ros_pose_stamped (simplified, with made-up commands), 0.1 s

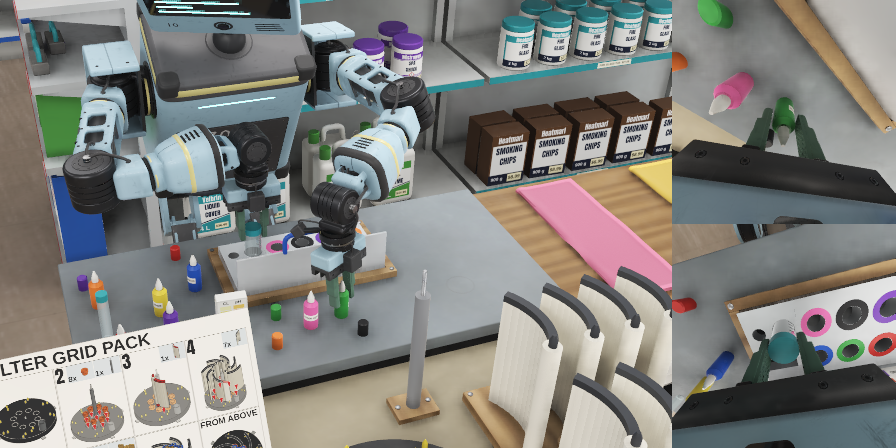R 388 -32 83, 0 0 -100, -1 100 0, 35. L 610 85 48, 9 5 -99, -50 87 0, 33. Base. Camera 1914 -425 1142, -78 30 -55, 34 94 2
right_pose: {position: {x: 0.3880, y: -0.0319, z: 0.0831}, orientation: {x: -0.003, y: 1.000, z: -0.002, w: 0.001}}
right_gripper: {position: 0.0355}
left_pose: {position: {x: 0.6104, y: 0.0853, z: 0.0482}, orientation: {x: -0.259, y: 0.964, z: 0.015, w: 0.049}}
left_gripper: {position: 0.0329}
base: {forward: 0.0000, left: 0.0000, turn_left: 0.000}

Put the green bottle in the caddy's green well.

right_pose: {position: {x: 0.3882, y: -0.0321, z: 0.0765}, orientation: {x: -0.003, y: 1.000, z: -0.002, w: 0.001}}
right_gripper: {position: 0.0304}
left_pose: {position: {x: 0.6104, y: 0.0856, z: 0.0485}, orientation: {x: -0.259, y: 0.964, z: 0.015, w: 0.049}}
left_gripper: {position: 0.0269}
